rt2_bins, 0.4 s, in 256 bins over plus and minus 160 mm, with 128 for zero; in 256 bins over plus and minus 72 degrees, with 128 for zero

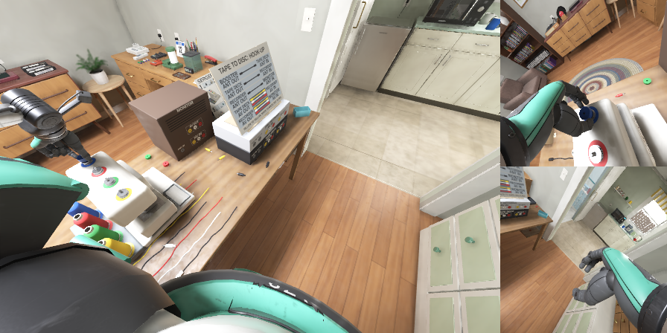R 314 -398 544, 14 0 -99, 99 0 14, 44, tips 16 17 125, 24 76 125, 6 76 125, -10 40 66, -21 39 59. L 251 659 265, 0 0 -100, -4 -100 0, 30, tips 15 -24 124, 24 -69 125, 7 -69 126, -10 -41 66, -21 -39 60. Base. Head 20 48. Camera 94 27 643, 59 23 -77, 34 -94 -2

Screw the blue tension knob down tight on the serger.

0 128 128 128 128 128 128 138 128 128 128 128 128 128 128 128 128 128 128 128 128 128 128 128 129 128 128 128 165 195 128 128 128 128 134 128 128 135 128 128 128 128 128 128 128 128 128 128 128 128
